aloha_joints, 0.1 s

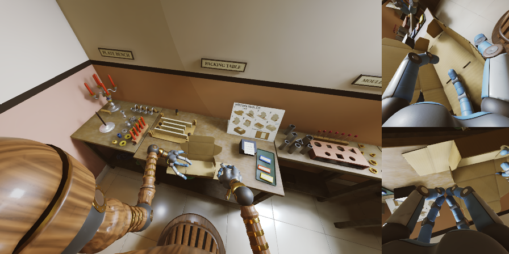R joints -29 -29 8 129 1 -53 -23, 508 -111 923, 70 24 -67, 42 62 66, 10, tips 0 -15 179, 15 0 179, 0 15 179, -15 0 179. L joints 44 1 -25 83 60 -102 -17, 521 149 828, 4 -88 -47, -100 -1 -6, 165, tips 0 101 182, 35 0 179, -1 -84 183, -23 1 181. Torso joints 513. Base. Camera 108 19 1755, 64 16 -75, 24 -97 0
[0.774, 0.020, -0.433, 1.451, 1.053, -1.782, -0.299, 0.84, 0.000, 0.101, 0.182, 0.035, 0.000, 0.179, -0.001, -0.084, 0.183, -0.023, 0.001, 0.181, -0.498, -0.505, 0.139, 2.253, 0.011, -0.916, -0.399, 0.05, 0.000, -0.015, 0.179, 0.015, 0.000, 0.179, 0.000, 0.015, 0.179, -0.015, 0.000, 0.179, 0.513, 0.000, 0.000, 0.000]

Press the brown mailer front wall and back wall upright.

[0.776, 0.016, -0.431, 1.444, 1.063, -1.778, -0.319, 0.66, 0.000, 0.067, 0.186, 0.034, 0.000, 0.179, 0.001, -0.077, 0.183, -0.023, 0.005, 0.181, -0.498, -0.507, 0.138, 2.257, 0.010, -0.917, -0.398, 0.05, 0.000, -0.015, 0.179, 0.015, 0.000, 0.179, 0.000, 0.015, 0.179, -0.015, 0.000, 0.179, 0.512, 0.000, 0.000, 0.000]
